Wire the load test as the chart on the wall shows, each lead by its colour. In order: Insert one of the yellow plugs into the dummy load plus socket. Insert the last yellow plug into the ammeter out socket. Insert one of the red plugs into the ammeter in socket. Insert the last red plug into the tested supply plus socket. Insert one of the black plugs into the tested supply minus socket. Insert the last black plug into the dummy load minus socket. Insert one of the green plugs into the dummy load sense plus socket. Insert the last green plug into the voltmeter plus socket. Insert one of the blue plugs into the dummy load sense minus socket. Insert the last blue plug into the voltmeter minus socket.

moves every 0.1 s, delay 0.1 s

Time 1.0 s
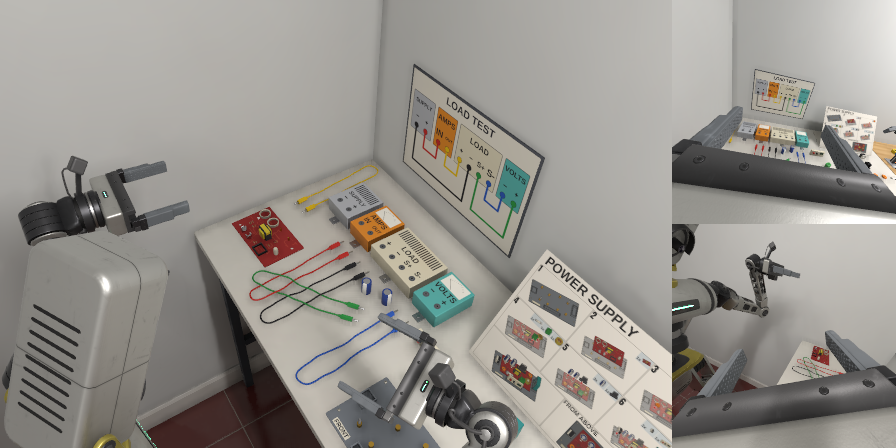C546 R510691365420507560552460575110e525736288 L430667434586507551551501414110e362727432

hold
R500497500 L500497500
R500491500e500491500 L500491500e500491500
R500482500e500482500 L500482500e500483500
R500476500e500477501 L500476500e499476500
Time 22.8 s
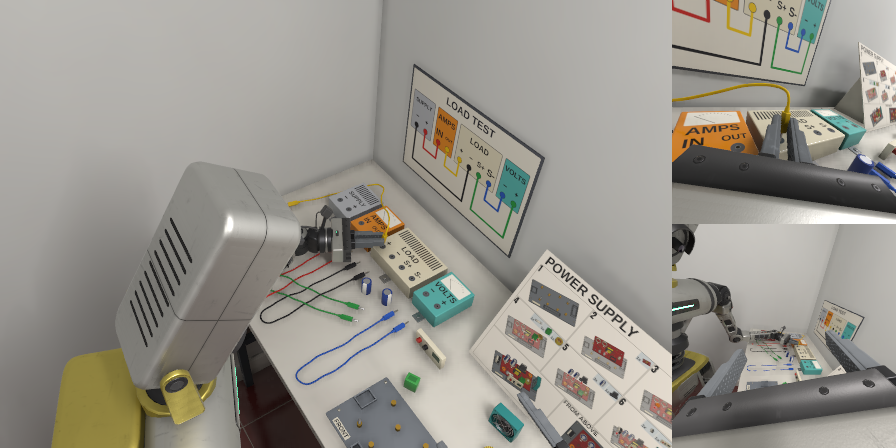C546 R547675330464507593584460536110e519720256 L531761488600500502502500400010e434753428

L501504501
L502505501
hold
L502504500
L502504499
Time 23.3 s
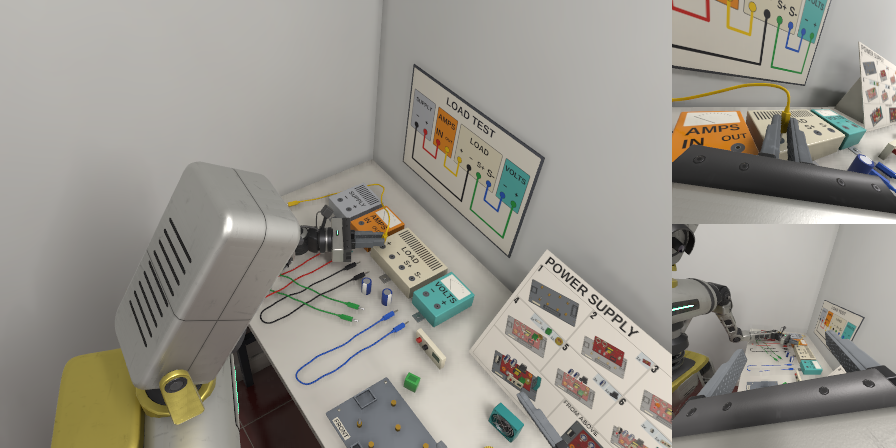C546 R547675330464507593584460536110e519720256 L531761488600501502502500400010e434753428

L502505498
L501504497
hold
L500505497
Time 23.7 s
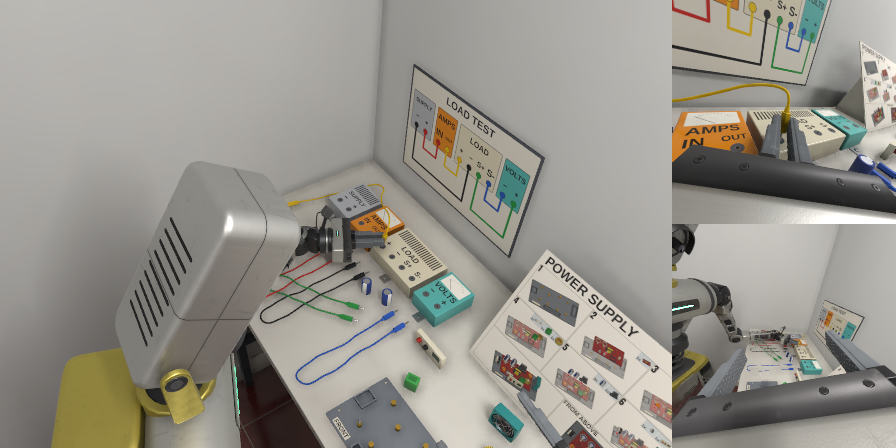C546 R547675330464507593584460536110e519720256 L531761488600501503503500400010e434753428

L499505496
L499505497
L498505498
L497505499
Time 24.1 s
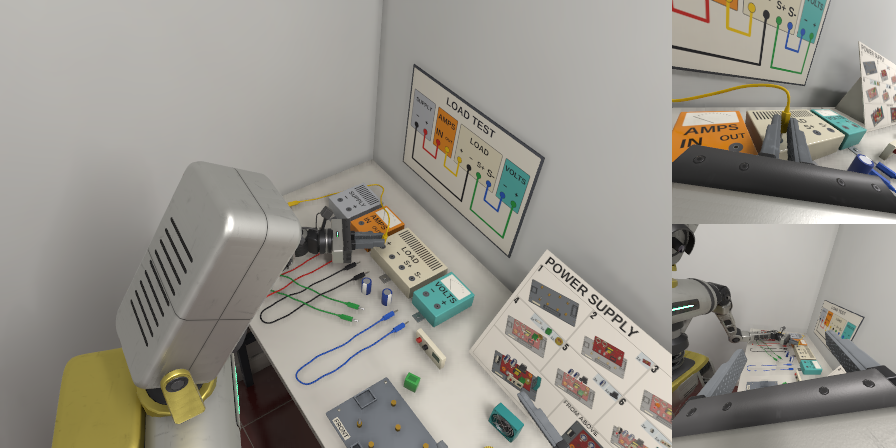C546 R547675330464507593584460536110e519720256 L531761487600500503503501400010e433753427

L497505501
L497505502
L497505503
L497505504
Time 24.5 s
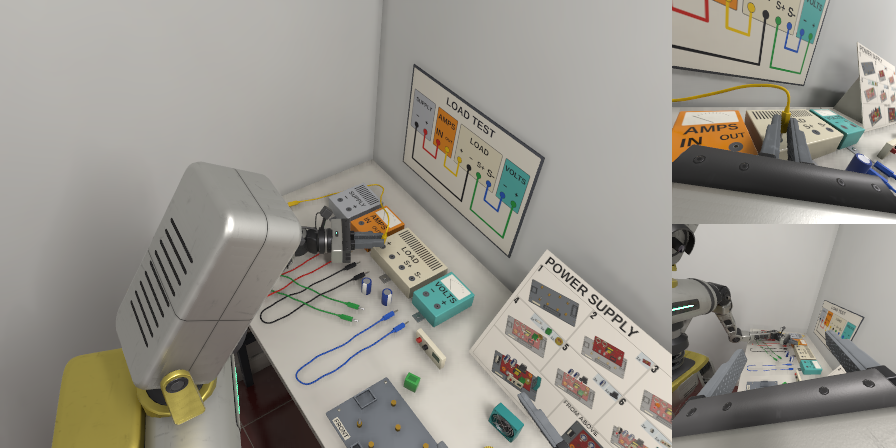C546 R547675329464507593584460536110e519720256 L530761487600500502502500400010e433753428

L497505506
L499505506
L500505504
L502505503
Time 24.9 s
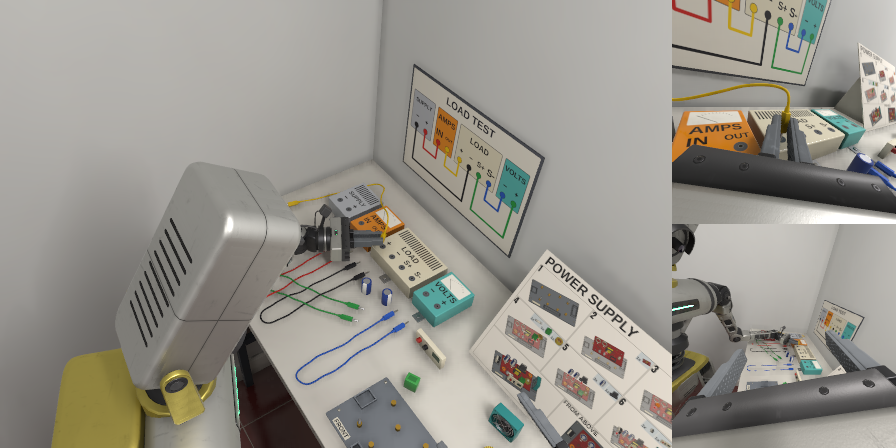C546 R547675330464507593584460536110e519720256 L530761488600500502502500400010e434753429

L503505502
L503505500
L504505499
L504505497
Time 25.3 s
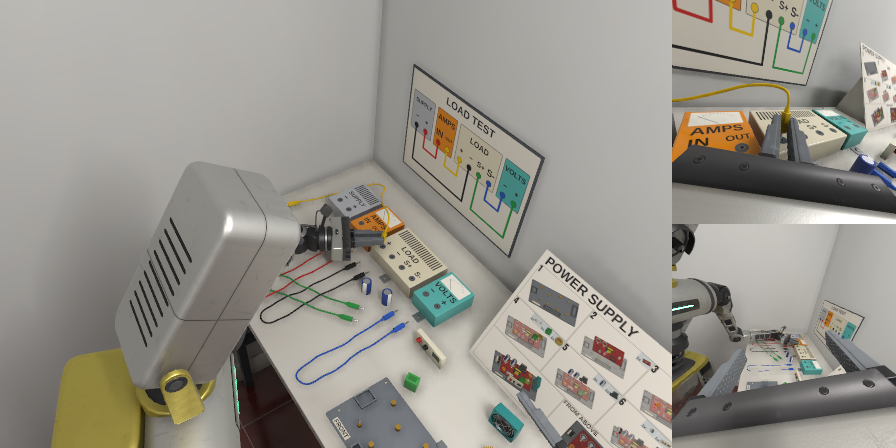C546 R547675330464507593584460536110e519720256 L531761489600501503503500400010e434753429

L504505496
L504505496
L503505495
L500502498
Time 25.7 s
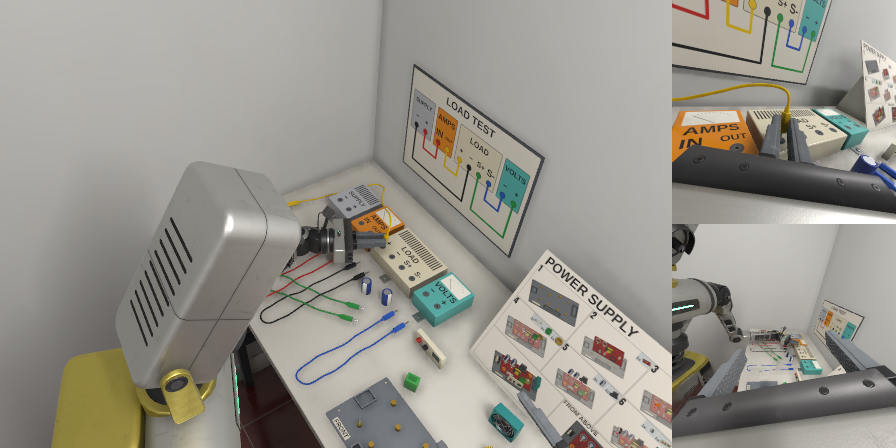C546 R547675330464507593584460536110e519720256 L532762488600501503503500400010e434753428

L500502499
L500503499500500500500
L500504500
L500505500
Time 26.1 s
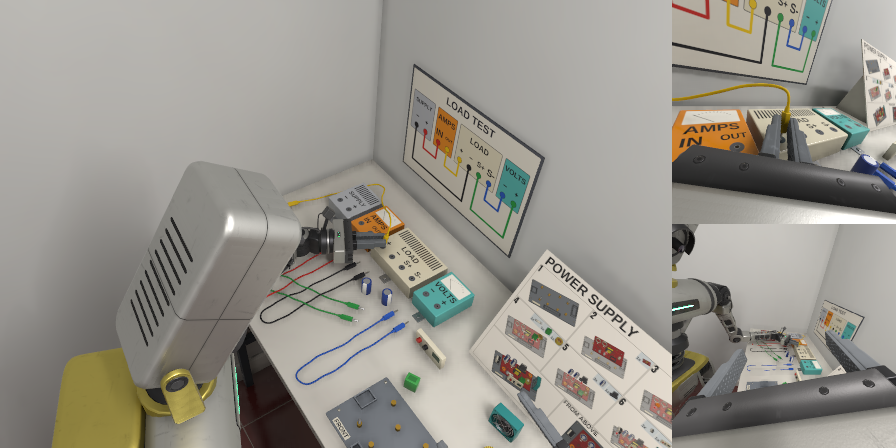C546 R547675330464507593584460536110e519720256 L532762488600501504504501400010e434753428

L500506499
hold
L500507500
L500507500500500501500
